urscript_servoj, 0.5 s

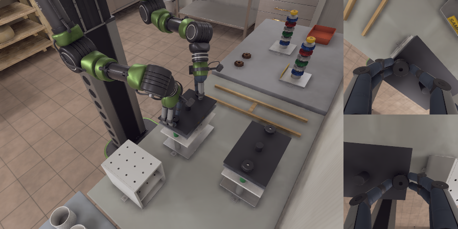R joints -5 7 91 40 -100 91, 497 -117 208, 1 -1 -100, 19 -98 1, 31, tips 0 -26 143, 12 23 146, -12 23 146. L joints -17 1 99 22 -67 143, 494 54 206, -1 1 -100, 63 -78 -2, 32, tips 0 26 144, 12 -23 146, -12 -24 146. Torso joints 825. Base. Camera 870 -500 800, -48 48 -73, 77 63 -9
servoj([-0.0880, 0.1239, 1.5954, 0.6946, -1.7450, 1.5835]) # right
rq_move(191) # right
set_thumb([0.000, -0.026, 0.143]) # right
set_index([0.012, 0.023, 0.146]) # right
set_middle([-0.012, 0.023, 0.146]) # right
servoj([-0.3005, 0.0163, 1.7195, 0.3893, -1.1716, 2.5044]) # left
rq_move(190) # left
set_thumb([0.000, 0.026, 0.144]) # left
set_index([0.012, -0.023, 0.146]) # left
set_middle([-0.012, -0.024, 0.146]) # left
set_torso([0.825])
set_base([0.000, 0.000, 0.0000])

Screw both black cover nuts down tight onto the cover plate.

servoj([-0.0958, 0.1861, 1.5158, 0.6826, -1.9376, 1.3290]) # right
rq_move(194) # right
set_thumb([0.000, -0.025, 0.144]) # right
set_index([0.012, 0.022, 0.146]) # right
set_middle([-0.012, 0.022, 0.146]) # right
servoj([-0.3538, -0.0107, 1.7500, 0.1570, -1.0568, 2.8930]) # left
rq_move(192) # left
set_thumb([0.000, 0.024, 0.144]) # left
set_index([0.012, -0.022, 0.146]) # left
set_middle([-0.012, -0.023, 0.146]) # left
set_base([0.000, 0.000, 0.0001])
